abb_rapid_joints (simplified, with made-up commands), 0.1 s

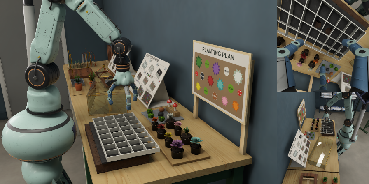R joints 27 9 126 3 41 -118, 329 -163 194, 0 0 -100, 1 100 0, 113, tips 0 -64 147, 56 32 147, -56 32 147. Torso joints 317. Base. Camera 60 -1293 626, 27 91 -32, 95 -30 -4
MoveAbsJ [26.6,8.9,126.2,3.3,41.3,-118.5], v10, fine, tool0;
g_MoveTo 113.0;
Set_thumb [0.0,-64.4,146.6];
Set_index [55.9,32.3,146.7];
Set_middle [-56.0,32.3,146.7];
Set_torso [317.1];
Set_base [0.0,0.0,0.0];

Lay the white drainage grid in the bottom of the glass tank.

MoveAbsJ [25.8,12.4,128.3,3.8,35.5,-118.3], v200, fine, tool0;
g_MoveTo 105.4;
Set_thumb [0.0,-57.4,146.6];
Set_index [51.9,30.3,146.7];
Set_middle [-52.0,30.3,146.7];
Set_base [-0.1,0.0,0.0];
